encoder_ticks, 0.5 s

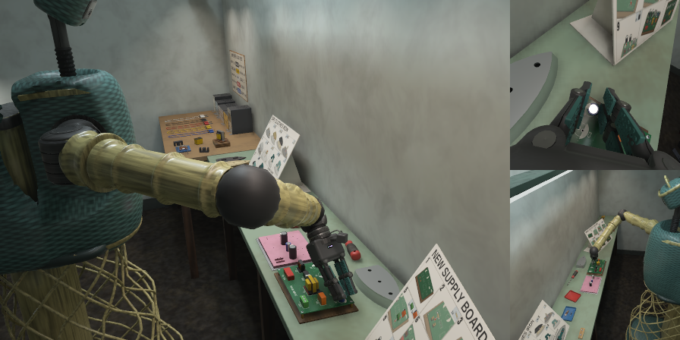R joints 91 48 60 110 53 93 141, 705 -361 59, 21 -61 -77, -95 -33 0, 24. Torso joints 727. Camera 344 -1323 778, 14 93 -34, 98 -18 -7
3082,2595,2735,3303,2651,3108,3657,24,727

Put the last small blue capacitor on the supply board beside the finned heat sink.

3119,2606,2743,3334,2669,3128,3637,24,727
